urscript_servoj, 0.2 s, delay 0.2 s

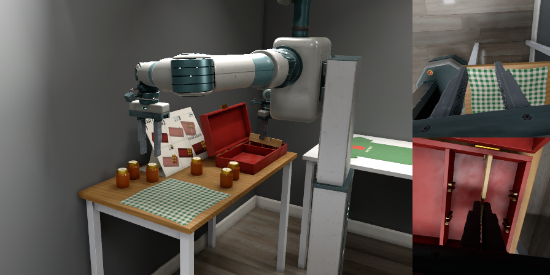R joints 95 94 -132 105 -104 50 25, 360 -629 94, 8 -1 -100, -13 -99 0, 4. L joints 106 82 -111 126 -91 85 -48, 427 450 300, 0 0 -100, 100 -4 0, 46. Torso joints 841. Base. Camera -277 1526 700, 41 -87 -26, -91 -42 1
servoj([1.6510, 1.6319, -2.2997, 1.8410, -1.8194, 0.8798, 0.4360]) # right
rq_move(247) # right
servoj([1.8508, 1.4258, -1.9309, 2.1987, -1.5868, 1.4826, -0.8434]) # left
rq_move(163) # left
set_torso([0.841])
set_base([0.000, 0.000, 0.0000])

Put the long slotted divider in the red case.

servoj([1.6190, 1.5496, -2.3208, 1.7674, -1.7358, 0.8835, 0.4098]) # right
rq_move(255) # right
servoj([1.8514, 1.4269, -1.9307, 2.1998, -1.5870, 1.4830, -0.8432]) # left
set_base([0.000, 0.000, 0.0003])
